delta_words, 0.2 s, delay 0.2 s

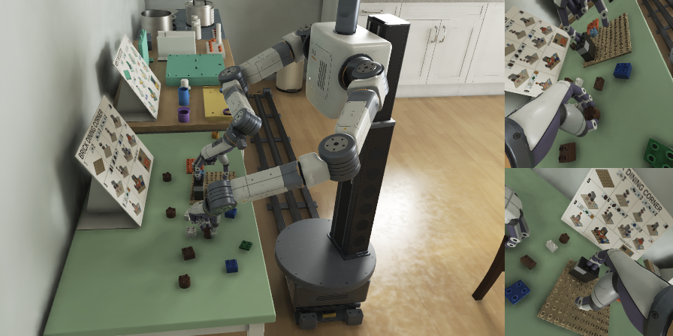R -113 833 1262, -4 100 -2, -100 -5 -5, 71, tips 15 5 124, 23 92 125, 6 90 125, -10 40 66, -21 39 59. L -109 894 1058, 0 100 0, 56 0 -83, 24, tips 15 -26 125, 23 -65 125, 6 -66 125, -10 -43 56, -22 -42 51. Base. Camera 918, 1 53 85, 100 -3 0

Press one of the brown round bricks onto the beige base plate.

R left 1 down 11 away 1 tipaway 1 tipright 3 close 15t500500500i501493501m500498500r500500500l500500499 L left 2 down 3 near 1 tipaway 0 close 15t501483496i500508497m500508497r500500500l500500500 B500500500
